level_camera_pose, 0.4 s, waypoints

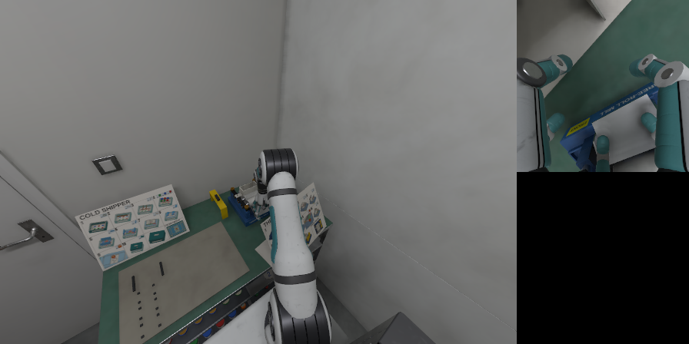R 45 794 664, 11 98 -14, -55 18 82, 110, tips 0 -67 147, 58 -19 148, 36 49 148, -36 49 148, -58 -19 148. Base. Camera 906, 0 60 80, 100 0 0
R511698416511598486445518582110t500500500i500500500m500500500r500500500l500500500 B500500500

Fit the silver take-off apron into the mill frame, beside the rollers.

R511698416511598486445518582128t500494499i511497499m506509499r494509499l490497499
